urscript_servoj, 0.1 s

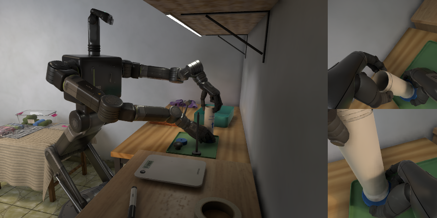R joints 69 -5 -85 55 -158 38 -67, 621 198 20, 15 68 -72, 98 -22 0, 44, tips 16 7 125, 16 87 126, 6 45 63, -10 43 56, -22 42 51. L joints 85 40 -70 87 56 -75 42, 623 207 172, 0 1 -100, -100 5 0, 41, tips 16 -19 124, 24 -74 125, 6 -75 125, -10 -40 62, -21 -39 57. Torso joints 248. Base. Camera 1055 -818 437, -55 80 -24, 82 57 1
servoj([1.2046, -0.0839, -1.4922, 0.9683, -2.7534, 0.6681, -1.1621]) # right
rq_move(138) # right
set_thumb([0.016, 0.007, 0.125]) # right
set_index([0.016, 0.087, 0.126]) # right
set_middle([0.006, 0.045, 0.063]) # right
set_ring([-0.010, 0.043, 0.056]) # right
set_little([-0.022, 0.042, 0.051]) # right
servoj([1.4765, 0.6936, -1.2277, 1.5176, 0.9851, -1.3139, 0.7340]) # left
rq_move(146) # left
set_thumb([0.016, -0.019, 0.124]) # left
set_index([0.024, -0.074, 0.125]) # left
set_middle([0.006, -0.075, 0.125]) # left
set_ring([-0.010, -0.040, 0.062]) # left
set_little([-0.021, -0.039, 0.057]) # left
set_torso([0.248])
set_base([0.000, 0.000, 0.0000])

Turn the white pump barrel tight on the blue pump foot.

servoj([1.2034, -0.0845, -1.4931, 0.9644, -2.7516, 0.6634, -1.1642]) # right
rq_move(177) # right
set_thumb([0.017, 0.037, 0.121]) # right
set_index([0.017, 0.057, 0.122]) # right
set_ring([-0.010, 0.044, 0.055]) # right
servoj([1.4578, 0.7290, -1.1828, 1.4000, 1.3223, -1.1507, 0.0822]) # left
rq_move(184) # left
set_thumb([0.016, -0.040, 0.120]) # left
set_index([0.022, -0.063, 0.123]) # left
set_middle([0.006, -0.063, 0.122]) # left
set_ring([-0.010, -0.040, 0.059]) # left
set_little([-0.021, -0.039, 0.055]) # left
set_base([0.000, 0.000, 0.0001])
